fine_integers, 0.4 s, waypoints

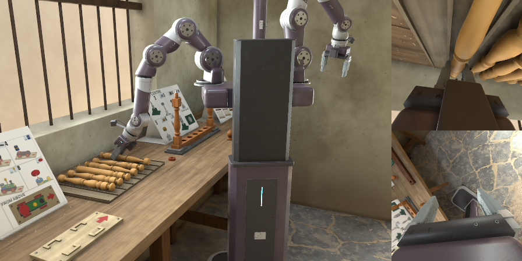R 174 -403 1213, 27 -1 -96, -71 -68 -19, 94. L 46 610 863, 25 55 -79, -91 41 0, 29. Base. Camera -1470 295 1378, 97 -3 -26, -3 -100 -1
17402,-40267,121347,-27678,12119,-3878,9400,4641,61041,86270,-13918,21392,4673,2949,0,0,0

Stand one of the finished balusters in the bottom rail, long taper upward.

17414,-40312,121331,-27674,12120,-3845,9400,11126,56747,90973,-10361,23202,4805,44,4,-4,-1
